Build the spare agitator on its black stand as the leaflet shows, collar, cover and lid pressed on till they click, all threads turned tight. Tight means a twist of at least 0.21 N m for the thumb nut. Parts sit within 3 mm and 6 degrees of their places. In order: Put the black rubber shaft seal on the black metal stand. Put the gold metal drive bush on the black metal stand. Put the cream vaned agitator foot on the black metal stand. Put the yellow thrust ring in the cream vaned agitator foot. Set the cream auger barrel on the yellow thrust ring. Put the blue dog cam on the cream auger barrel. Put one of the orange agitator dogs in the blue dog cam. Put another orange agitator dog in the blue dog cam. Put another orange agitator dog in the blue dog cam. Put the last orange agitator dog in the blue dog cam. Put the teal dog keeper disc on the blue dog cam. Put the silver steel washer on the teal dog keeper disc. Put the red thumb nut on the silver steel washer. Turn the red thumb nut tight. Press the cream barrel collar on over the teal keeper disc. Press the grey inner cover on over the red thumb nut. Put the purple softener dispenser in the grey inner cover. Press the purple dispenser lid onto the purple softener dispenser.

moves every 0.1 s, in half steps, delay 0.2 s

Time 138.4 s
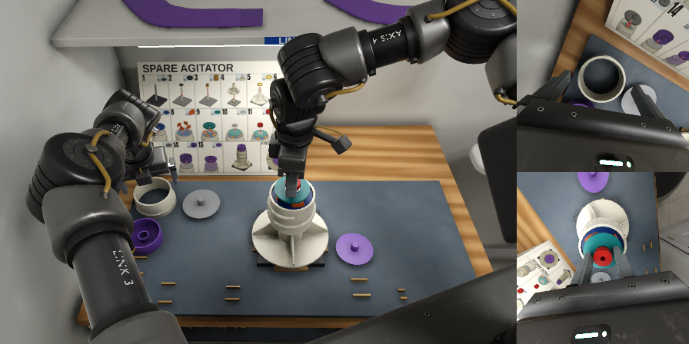C546 R514654385500600500504500400038e572561377 L430685414494597525597500525110e438596338

R500500500500376500500
R500498500500376500500
R500500498500376500500e492474478
R500500500500374500500e494480482
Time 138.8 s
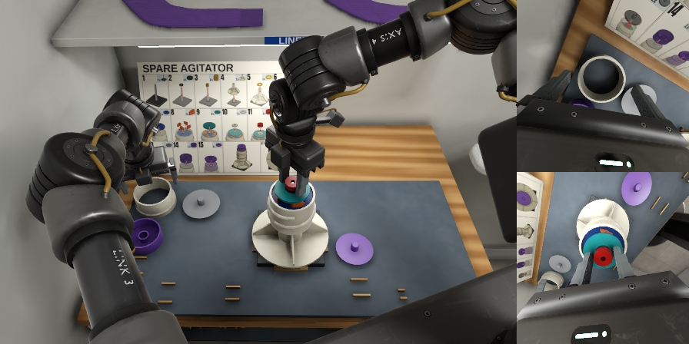C546 R513654385500600500571500430038e570557374 L430685414494597525597500525110e438596338

R500500500500376500500
R500500500500376502500e502498498
R502500500500376500500e504502503
R502500500500376500500e504502503
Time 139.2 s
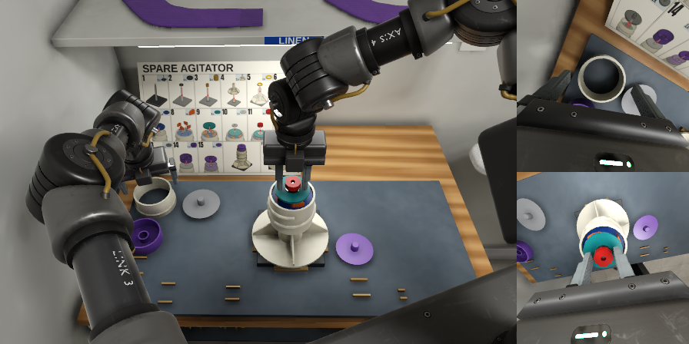C546 R513654385500600500600500508038e569553370 L430685414494597525597500525110e438596338

R500498500500376500500e500500500
R500500498500376500500e500500500
R498500500500376500500e502500502
R500500500500374500500e500500500
